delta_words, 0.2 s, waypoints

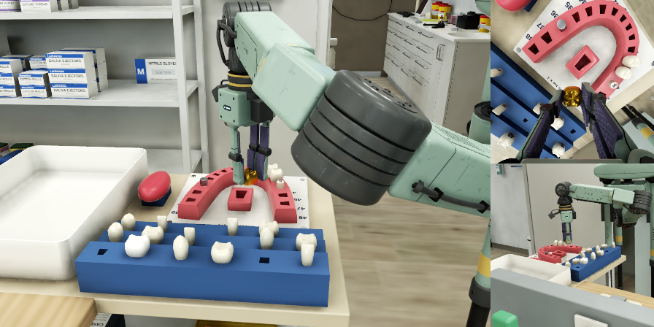R 1 311 719, 0 100 0, 77 0 64, 29. Base. Camera 402, -1 38 92, 100 1 0

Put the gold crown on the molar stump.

R right 18 up 2 away 17 cw 9 close 8 B500500500
